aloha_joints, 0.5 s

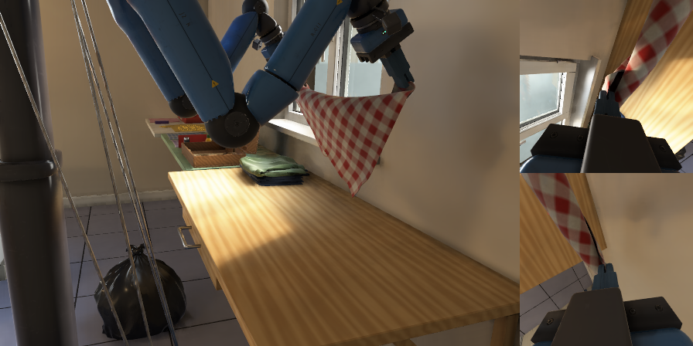R joints 7 21 127 4 -110 -88, 579 -264 1249, 61 -1 -79, 79 -11 61, 2. L joints 2 21 126 2 -110 -85, 584 223 1247, 61 -1 -79, -79 -10 -60, 2. Torso joints 836. Base. Camera 42 -926 1264, 34 91 -25, 94 -34 2
[0.027, 0.374, 2.205, 0.030, -1.923, -1.477, 0.02, 0.127, 0.373, 2.213, 0.075, -1.928, -1.536, 0.02, 0.836, 0.000, 0.000, 0.000]

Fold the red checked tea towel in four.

[0.039, 0.368, 2.211, 0.038, -1.916, -1.589, 0.00, 0.152, 0.376, 2.210, 0.093, -1.930, -1.653, 0.00, 0.836, 0.000, 0.000, 0.000]
